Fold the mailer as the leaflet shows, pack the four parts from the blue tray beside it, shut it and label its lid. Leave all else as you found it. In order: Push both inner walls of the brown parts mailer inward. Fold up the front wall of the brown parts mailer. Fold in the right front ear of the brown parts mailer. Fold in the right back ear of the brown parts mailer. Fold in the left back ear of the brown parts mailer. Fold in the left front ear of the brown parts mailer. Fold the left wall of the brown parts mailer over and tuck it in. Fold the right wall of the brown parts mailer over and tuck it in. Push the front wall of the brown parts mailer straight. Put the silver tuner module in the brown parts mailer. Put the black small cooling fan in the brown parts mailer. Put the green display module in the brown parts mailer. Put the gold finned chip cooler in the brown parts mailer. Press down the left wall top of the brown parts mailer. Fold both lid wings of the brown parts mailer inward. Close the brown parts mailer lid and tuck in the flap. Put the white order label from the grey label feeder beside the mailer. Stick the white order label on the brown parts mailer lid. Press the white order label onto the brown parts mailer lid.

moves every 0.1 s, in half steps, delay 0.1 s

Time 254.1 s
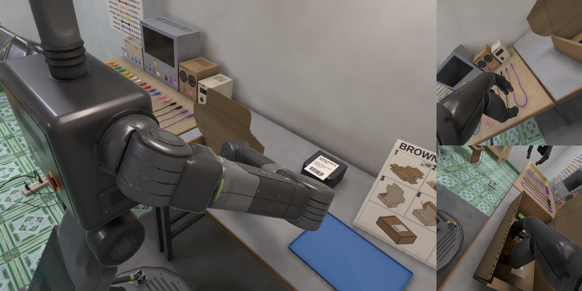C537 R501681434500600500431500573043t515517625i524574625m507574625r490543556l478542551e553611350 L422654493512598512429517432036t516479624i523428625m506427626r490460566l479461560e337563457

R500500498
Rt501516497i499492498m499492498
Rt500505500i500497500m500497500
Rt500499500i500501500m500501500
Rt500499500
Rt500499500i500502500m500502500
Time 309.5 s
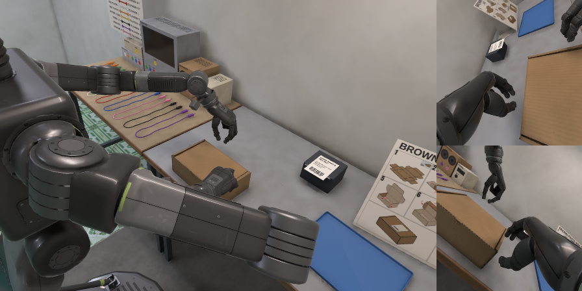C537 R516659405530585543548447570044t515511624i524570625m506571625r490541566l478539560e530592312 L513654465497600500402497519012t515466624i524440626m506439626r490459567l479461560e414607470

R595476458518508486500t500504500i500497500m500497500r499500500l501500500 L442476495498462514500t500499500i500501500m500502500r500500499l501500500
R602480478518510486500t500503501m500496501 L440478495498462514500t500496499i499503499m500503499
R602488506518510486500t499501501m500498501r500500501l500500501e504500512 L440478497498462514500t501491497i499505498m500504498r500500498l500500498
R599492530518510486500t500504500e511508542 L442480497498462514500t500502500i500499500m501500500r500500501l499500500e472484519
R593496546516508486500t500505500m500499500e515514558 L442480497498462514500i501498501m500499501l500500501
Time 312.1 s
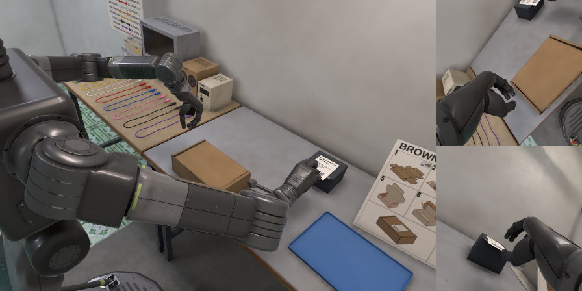C537 R586661429563550560536413534025t515527624i523567625m506567625r490540566l479539559e525607336 L482643464477597488415474454008t515465624i524442625m506442625r490459566l479461560e397601480

R524520521
R522518520
R514510510
hold
R498498496
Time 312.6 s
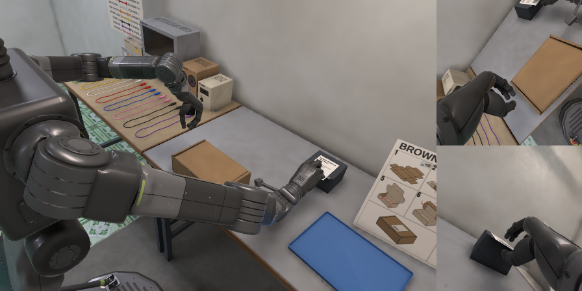C537 R592666435563550560536413534025t515527624i523567625m506567625r490540566l479539559e519614348 L482643464477597488415474454008t515465624i524442625m506442625r490459566l479461560e397601480

hold
hold
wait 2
R496496496
hold
hold
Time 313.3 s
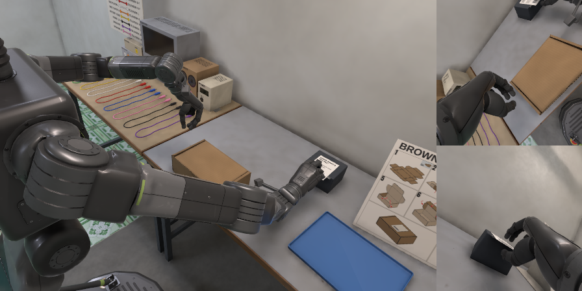C537 R592666435563550560536413534025t515527624i523567625m506567625r490540566l479539559e519614347 L482643464477597488415474454008t515465624i524442625m506442625r490459566l479461560e397601480

hold
Rt500502501i500498500m500497500
Rt500504501i500495500m500495500
Rm500495500
Rt500506500i500495500m500495500
Rt500506500i500495500m500495500
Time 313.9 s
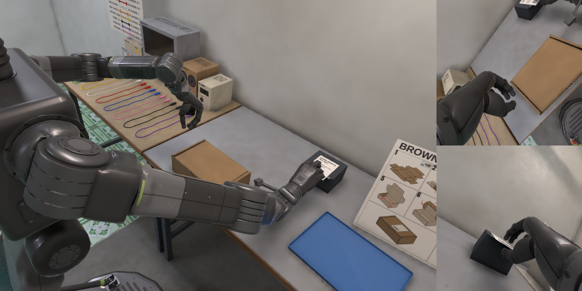C537 R592666435563550560536413534017t515530625i523563625m506563625r490540566l479539559e519614347 L482643464477597488415474454008t515465624i524442625m506442625r490459566l479461560e397601480

Rt500506500i500495500m500495500
Rt500506500i500495500m500495500
Rt500506500i500495500m500495500
Rt500506500i500495500m500495500
Ri500495500m500495500
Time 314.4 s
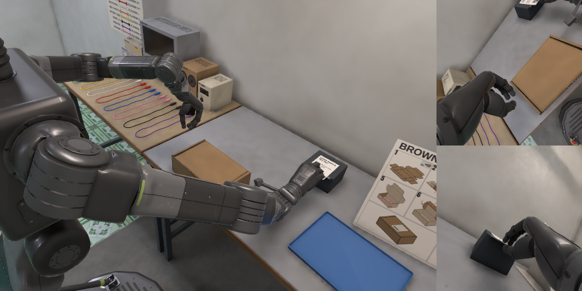C537 R592666435563550560536413534002t515539625i524555626m506555626r490540566l479539559e519614347 L482643464477597488415474454008t515465624i524442625m506442625r490459566l479461560e397601480

Rt502517494i499493497m499493496r500500499l500500499
Rt504532484i497487493m499487491r500500497l500500498
Rt506542474i495482490m498481487l500500497 L500500496
Rt505538476i495480490m498480487r500500497
Rt505535478r500500497l501501497
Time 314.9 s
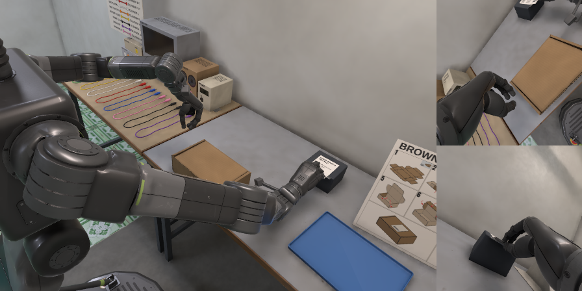C537 R592665435563549560536413534000t516544624i525554625m508555625r490540564l479539557e519614347 L482643464477597488415474454008t515465624i524442625m506442625r490459566l479461560e397601480

Rr500500497
R498504494r500500497l501501498
Ri497480490r500500497l500500498
hold
R498502494r500501497l500500498
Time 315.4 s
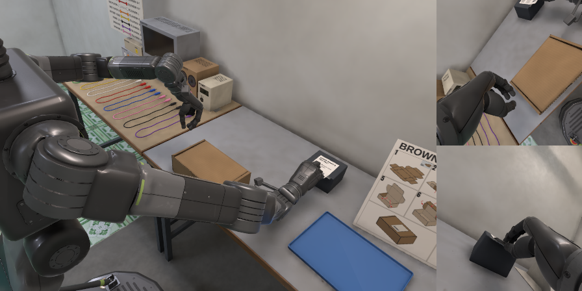C537 R592665435563549560536413534000t514544623i523554625m506555625r491540559l479540553e519614348 L482643464477597488415474454008t515465624i524442625m506442625r490459566l479461560e397601480

R498490496
R498476496
R498466496t506535479r499501499l500501499
R498460496
R500452498
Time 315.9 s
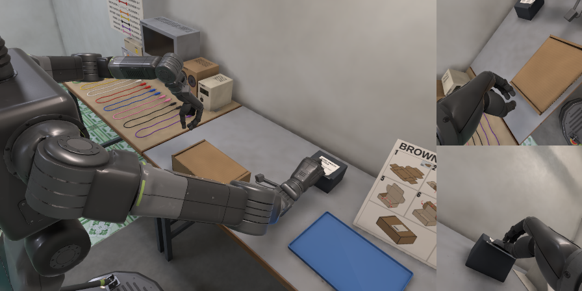C537 R592661435563550560536413534000t515545623i524554625m506554625r490541557l479541551e522610344 L482643464477597488415474454008t515465624i524442625m506442625r490459566l479461560e397601480

R500448498t505531483i495481491m499482490r500502499l500501499e518466492
R500436496t504524488i496485493m499486492e520456484
R492426494t504523489m499486493e521454476
R472424493502500498500e517458466
R448436491t503524488e515468470
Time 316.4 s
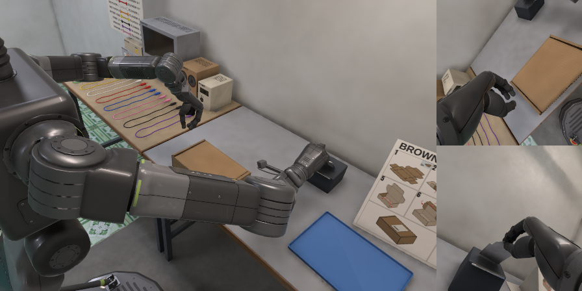C537 R590643435563550559536413534000t516544624i524554625m509553625r490543556l478542550e529598334 L482643464477597488415474454008t515465624i524442625m506442625r490459566l479461560e397601480

R422462490504500496500t503526487m496486492e507486474
R402486490506500494500t504530483i496483491m496484490e500504484
R392502490506500494500t505533481i495481490m495483489e496516496
R390506492506500494500t505535479i496480489m496482488
R390510490506500494500
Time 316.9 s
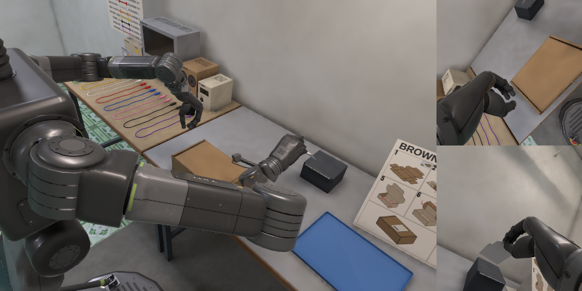C537 R569638433565545561533411531000t515544623i524553625m507553625r490543556l478542550e530596328 L482643464477597488415474454008t515465624i524442625m506442625r490459566l479461560e397601480

R390506490508498494500i494481490
R390506492508498494500e488530522
R392506492506500494500e487530530
R390506492506500494500t505534479i494484493e485534534
R392506490506500494500t505527482i497492496m499489494e481540536
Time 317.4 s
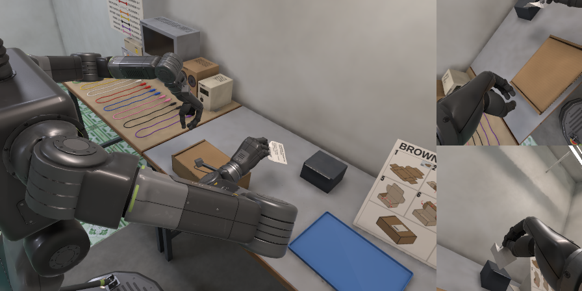C537 R541639431567539563528408526000t516557618i523544621m505544618r490543556l478542550e528603329 L482643464477597488415474454008t515465624i524442625m506442625r490459566l479461560e397601480

R390506492506500494500t504521486m500494498e477544540
R394506494506500494500i497489494e473544545
R402510500506500494500t507522485e469546551
R410516508e461554545
R422522516502500498500e455560537
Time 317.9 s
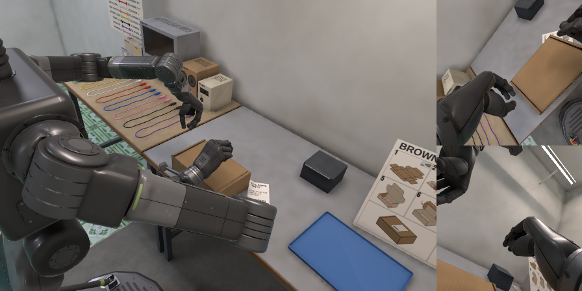C537 R514641430569532565523405522000t514558618i522545621m505541618r490543556l478542550e522613337 L482643464477597488415474454008t515465624i524442625m506442625r490459566l479461560e397601480

R434524521t505518488i498492496m500497499r500500499e451560529
R442526523t503511494i499496497m500501500r500501498l500501498e451558529
R448526523t502503499i500500498m500505502
R466518515t500496503i501503501m500508504r499501498
Rt499487506i502506503m500511506l499501499
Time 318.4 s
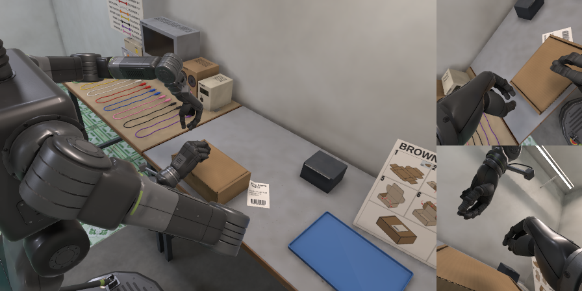C537 R499647436570531565523405521000t515559618i523547621m505543618r490544554l478543549e511627344 L482643464477597488415474454008t515465624i524442625m506442625r490459566l479461560e397601480

Rt498486505i503506503m500511505r500500501l500499502
Rr500499504l501498504
Rt497487504i502504502m499510504r500498505l502498505
Rr500498504l501498504
R500500498t496487504i502504502m499509505
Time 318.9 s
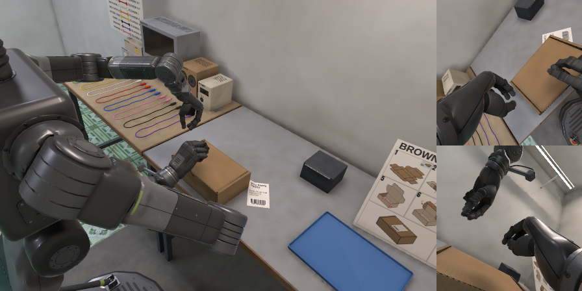C537 R498648437569531565523405521000t515557618i525549623m505545618r490542558l478541553e510628345 L482643464477597488415474454008t515465624i524442625m506442625r490459566l479461560e397601480

R502500498i502504502r500500502
Rr500500501
Ri502504502l501500501
Rt495488504
hold
R512498492494498504500t495486504i502505502m498510505r500500501
R536494481484496514500t494475506i503514503m498520507r500500502l500500502
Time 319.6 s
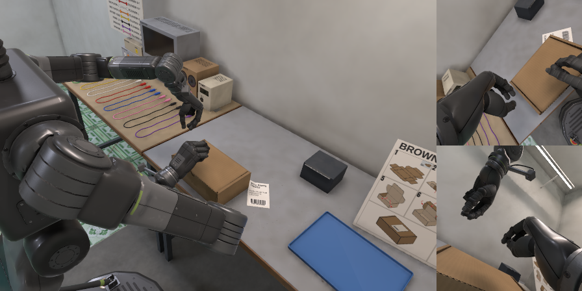C537 R499648437569532565523405522000t516556618i526551625m505545618r490541560l479540555e510628344 L482643464477597488415474454008t515465624i524442625m506442625r490459566l479461560e397601480

R555490471474494523500t494464506i504522503m498529507r500498504l501498503
R559490467471494527500t495465503i500522500m499528503e551444447
R559490467471494527500t500480500m501517500r500499503l500499502e547440451
R557490471471494527500i498507499m502507500r500500502e541438451
R559492471469494527500t502498500i497502499e537436449
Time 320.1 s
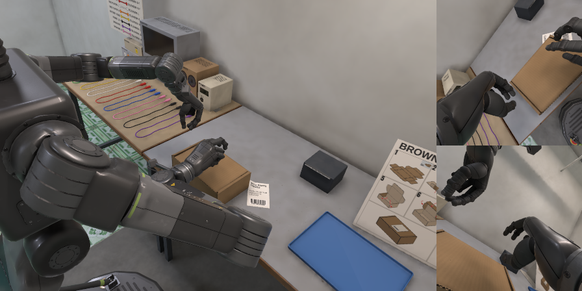C537 R510647431559556558538417541045t510517623i529576627m503578625r490540564l479538558e521617332 L482643464477597488415474454008t515465624i524442625m506442625r490459566l479461560e397601480

R557492471471494527500t502500500m502499500l500501501e531434453
R559494471471494527500t502500501i498500499e527434459
R561498475471494527500e523434466
R564504481471494527500t501500501i499500500
R568512487471494527500i499500500
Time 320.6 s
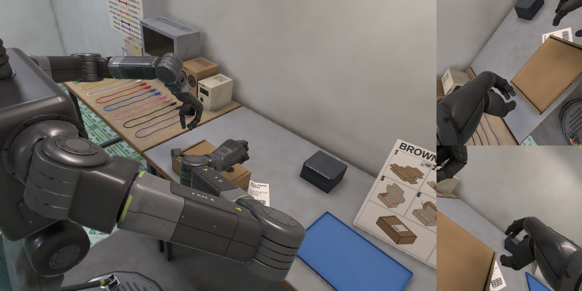C537 R527647424538584540552445565049t513515624i525578626m505579625r490540566l478539559e529597317 L482643464477597488415474454008t515465624i524442625m506442625r490459566l479461560e397601480

R568522495471494527500t501501500
R570532503469494527500
R572538509469494527500t501501500i499500499m501499500
R572544511471494527500t501500500e511458562
R564556511473496527500
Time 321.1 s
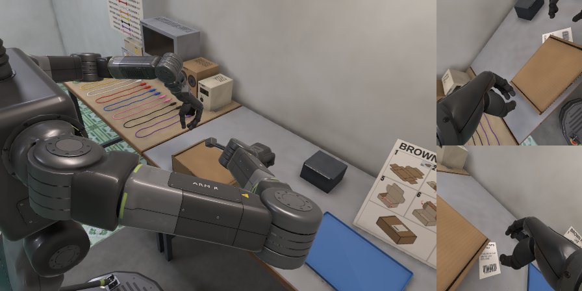C537 R544655424515598516557478579047t514516624i524578625m506578625r490540566l478539559e532586321 L482643464477597488415474454008t515465624i524442625m506442625r490459566l479461560e397601480

R550578513476496522500
R532572511482496516500
R514542504
hold
hold
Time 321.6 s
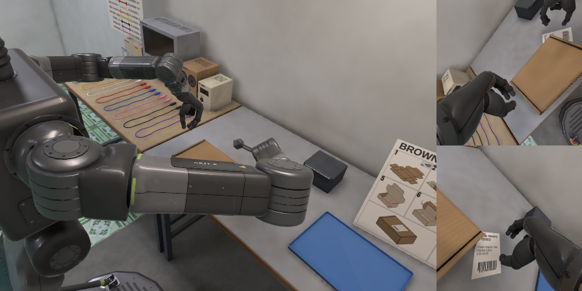C537 R553669426500600501556499583047t515516624i524578625m506578625r490540566l478539559e532586333 L482643464477597488415474454008t515465624i524442625m506442625r490459566l479461560e397601480

hold
hold
hold
R498502496
hold
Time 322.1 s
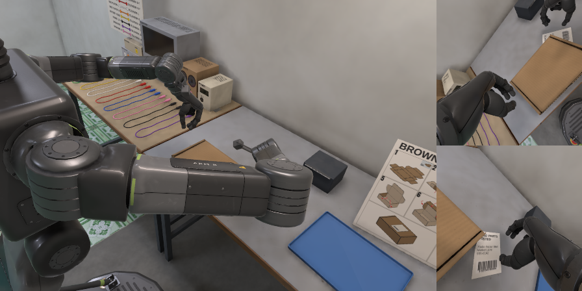C537 R553669426501600501556499583047t515516624i524578625m506578625r490540566l478539559e532586333 L482643464477597488415474454008t515465624i524442625m506442625r490459566l479461560e397601480

hold
hold
R486520504
R476540512
R474550515
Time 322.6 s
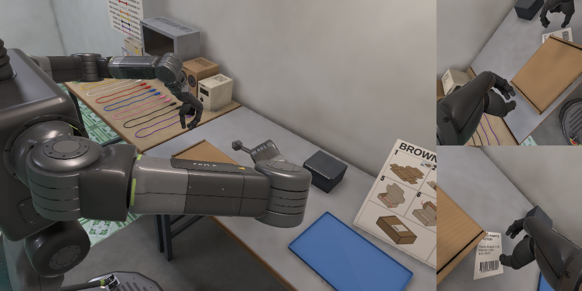C537 R551674427500600501556499583047t515516624i524578625m506578625r490540566l478539559e531589335 L482643464477597488415474454008t515465624i524442625m506442625r490459566l479461560e397601480

R482542510
R490534504
R496528498
R498520496e492510522
R498514496
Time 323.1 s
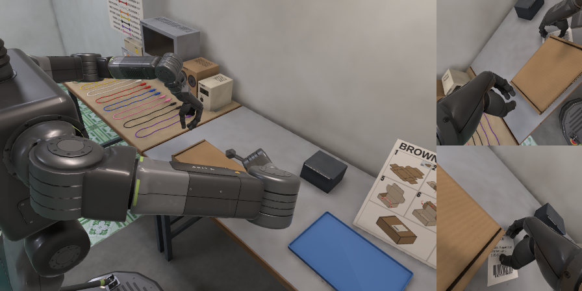C537 R549682429501600501557499582047t515516624i524578625m506578625r490540566l478539559e530595338 L482643464477597488415474454008t515465624i524442625m506442625r490459566l479461560e397601480

R506506492500504500500
R512508486500506500500
R518508482500506500500
R520506480500506498500t498502500
R520506480500508498500
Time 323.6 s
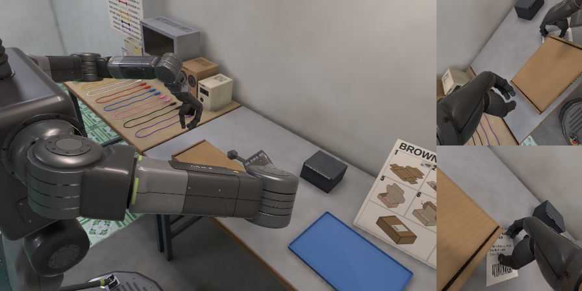C537 R550682428500600501559499581048t518515624i524578625m506578625r490540566l478539559e529595338 L482643464477597488415474454008t515465624i524442625m506442625r490459566l479461560e397601480

R518506480t496502500
R512508484500504498500
Rt495501500
hold
Rt494500500
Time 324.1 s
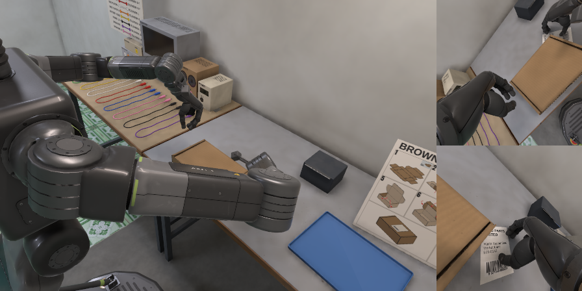C537 R553682426501600501562499578046t517517624i524578625m506578625r490540566l478539559e529595336 L482643464477597488415474454008t515465624i524442625m506442625r490459566l479461560e397601480

R502506492
R502496492
R502484494t495500500
R504472494504498498500
R508468490506498496500t502499500
R525474471514496490500t503499500
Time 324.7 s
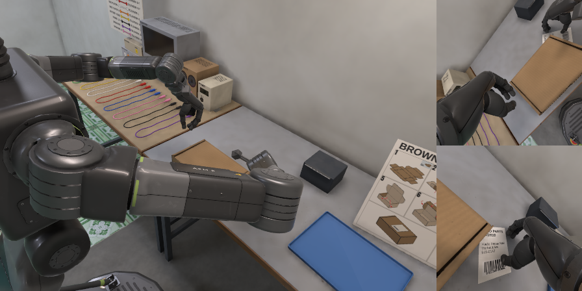C537 R554680426501600502562498578046t511517624i524578625m506578625r490540566l478539559e530594335 L482643464477597488415474454008t515465624i524442625m506442625r490459566l479461560e397601480

R541482457522492486500
R551490445526490481500t502500500
R553490447528490481500
R553490447528490481500
R547492451526490483500
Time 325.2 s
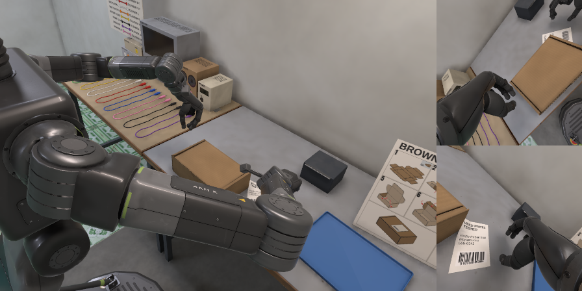C537 R565675417513597519555476580047t515516624i524578625m506578625r490540566l478539559e530597318 L482643464477597488415474454008t515465624i524442625m506442625r490459566l479461560e397601480

R529496463516494488500
R512498484
hold
R500500500502500500500
hold
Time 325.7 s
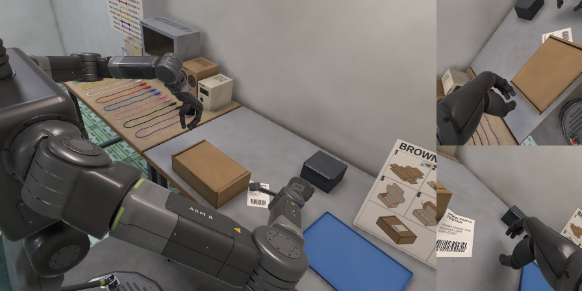C537 R572673411520593531549463579047t515516624i524578625m506578625r490540566l478539559e526603309 L482643464477597488415474454008t515465624i524442625m506442625r490459566l479461560e397601480

hold
B501500500
R498500496 B508500500
B521500500
B534500500
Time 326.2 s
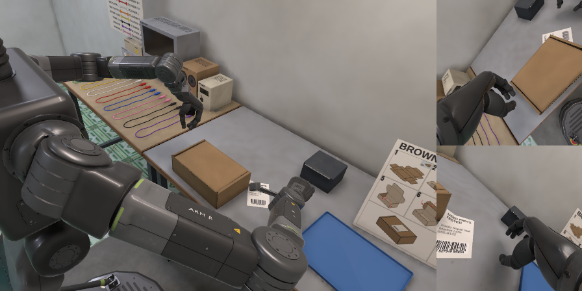C537 R572673411520593532549462579047t515516624i524578625m506578625r490540566l478539559e527604309 L482642464477597488415475454008t515465624i524442625m506442625r490459566l479461560e398601481

B539500500
B535500500
B523500500
hold
hold
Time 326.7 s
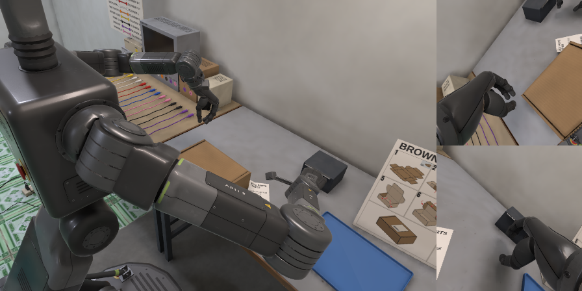C537 R585675424519593531549463579047t515516624i524578625m506578625r490540566l478539559e539603320 L496644477476596488415473454008t515465624i524442625m506442625r490459566l479461560e410601492

hold
hold
hold
hold
hold
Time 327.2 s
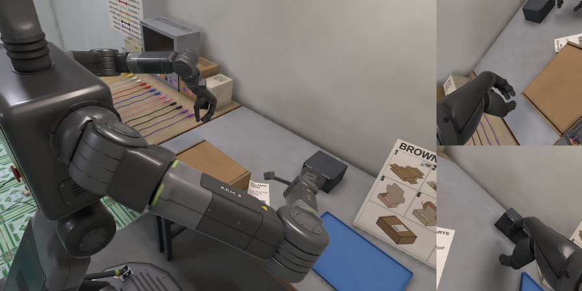C537 R584674423520593532549462579047t515516624i524578625m506578625r490540566l478539559e539604321 L495643476477597488415474454008t515465624i524442625m506442625r490459566l479461560e410601492

hold
hold
hold
R500500498
Rt500498501i500503502m500497499
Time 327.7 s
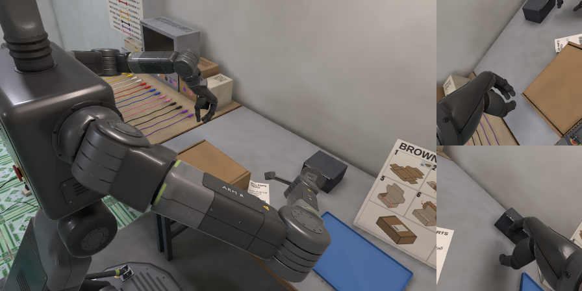C537 R584673423520593532549462579047t515516624i524578625m506578625r490540566l478539559e539603320 L494643476477597488415474454008t515465624i524442625m506442625r490459566l479461560e409601492

Rt500490501i497512502m499484490
Rt500480500i495521500m499469472
Rt500476498i493522497m500473461
Rt500482498i494515497m501484462
Rm501495481
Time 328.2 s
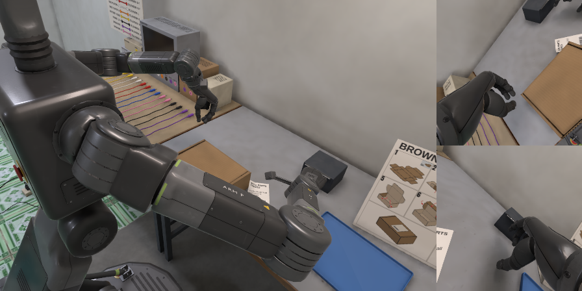C537 R584673423520593532549462579065t515494624i518601625m506546590r490540566l478539559e539603320 L494643476477597488415474454008t515465624i524442625m506442625r490459566l479461560e409601492

Rm500498493
Rm500500496
R496500498t500501501i500498501
R480496510488502494500t500507501i500493501
R458492523474504489500t500512501i500489501
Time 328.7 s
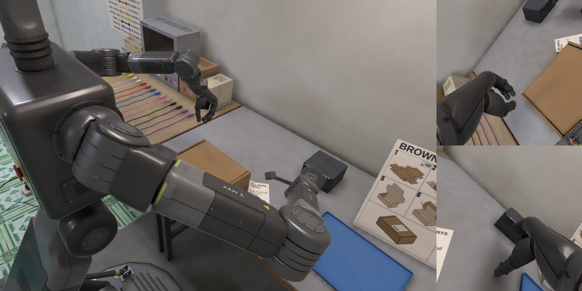C537 R584673423520593532549462579071t515488623i515605624m506544575r490540566l478539559e539603320 L495643476477597488415474454008t515465624i524442625m506442625r490459566l479461560e409601492

R447488531466502487500t500514501i500488501
R447492529464498491500i500487500
R453492525464494495500i500487500
R456494523464492499500t500503498i500489500
R458496521464488503500t500508499i500488500e510462578
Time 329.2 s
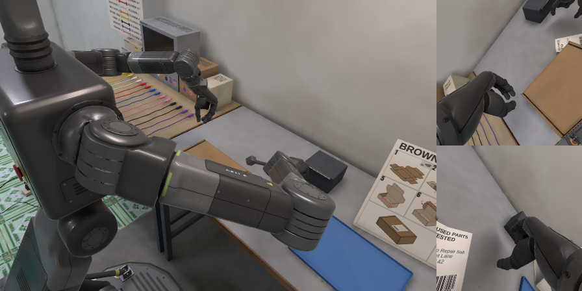C537 R573672429528596506546481587046t515504625i515585625m506544574r490540566l478539559e542596331 L494643476477597488415474454008t515465624i524442625m506442625r490459566l479461560e409601492

R460498521466484507500t500511500i500495500e508458580
R464496519468482509500t500512500i500495500e502466574
R464498515470480511500t500502500i500499500e497474568
R466498515472478513500t501507499i501489498m500500499r500501499l501500499
R470502511476476514500t500499500i500498500m500500501r500501500l501500500
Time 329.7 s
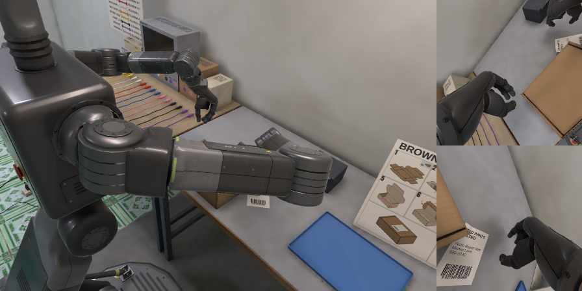C537 R563671433525595481533510594028t515516624i515575625m506544574r490540566l478539559e544587347 L495643476477597488415474454008t515465624i524442625m506442625r490459566l479461560e409600492

R470502511478474516500t500504500m500500501
R472500511480472516500t500503500i500499500m500500501r500500501
R472502509484470516500t501518497i501483496m500500497r500500498l500500499
R474502507486470518500t500502500i499500500m500500499r500499500l500500501
R474504505488468518500m500500501r500500501
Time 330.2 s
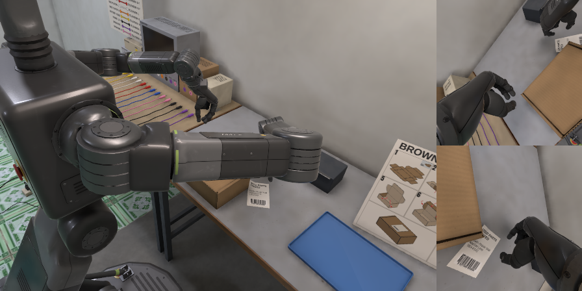C537 R555672437518593468505532595011t516527623i516562623m506544573r490540565l479539559e542585358 L494643476477597488415474454008t515465624i524442625m506442625r490459566l479461560e409600492

R476504504490468518500i499510502m500500502r500500501l500500501
R476504504494468518500
R476504502494468518500
R478504502498466518500
R480504502500466518500
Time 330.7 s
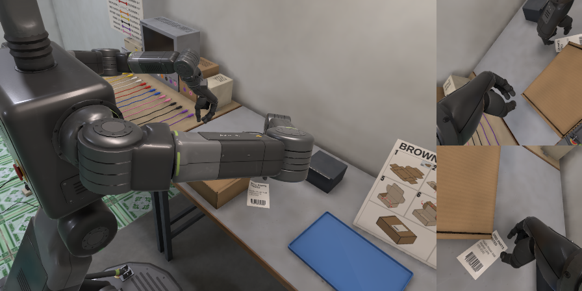C537 R549673438513593465476537590022t515521624i515572625m506544574r490540566l479539560e540589361 L495643476477597488415474454008t515465624i524442625m506442625r490459566l479461560e409600492

R480506500502468518500
R480504500502468518500
R482504500504468520500
R480504500504468518500
R486504498502478512500
